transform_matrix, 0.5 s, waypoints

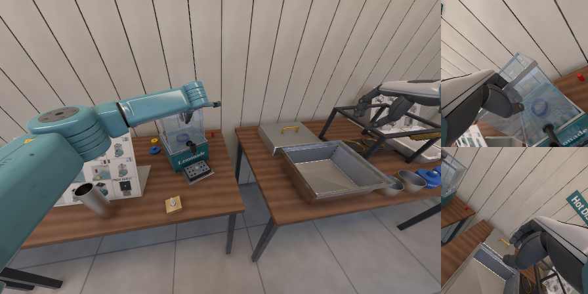R 552 -341 402, 30 8 -95, 92 24 31, 28, tips 15 25 124, 21 68 125, 4 69 125. L 695 222 284, 22 21 -95, -73 -61 -31, 2, tips 16 -35 124, 22 -51 125, 4 -53 124. Base. Head 6 40. Camera 156 10 602, 76 9 -65, 11 -99 0
right matrix: -0.253 0.921 0.296 0.552 0.967 0.242 0.075 -0.341 -0.002 0.306 -0.952 0.402; gripper: 0.028; thumb: 0.015 0.025 0.124; index: 0.021 0.068 0.125; middle: 0.004 0.069 0.125
left matrix: 0.642 -0.733 0.225 0.695 -0.766 -0.608 0.208 0.222 -0.016 -0.306 -0.952 0.284; gripper: 0.002; thumb: 0.016 -0.035 0.124; index: 0.022 -0.051 0.125; middle: 0.004 -0.053 0.124
base: 0.000 0.000 0.000
head: 0.112 0.704

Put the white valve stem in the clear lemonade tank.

right matrix: -0.253 0.921 0.296 0.552 0.967 0.242 0.076 -0.341 -0.002 0.306 -0.952 0.402
left matrix: 0.642 -0.732 0.227 0.695 -0.767 -0.606 0.212 0.221 -0.018 -0.310 -0.950 0.284; gripper: 0.034; thumb: 0.015 -0.021 0.124; index: 0.022 -0.072 0.125; middle: 0.004 -0.072 0.125
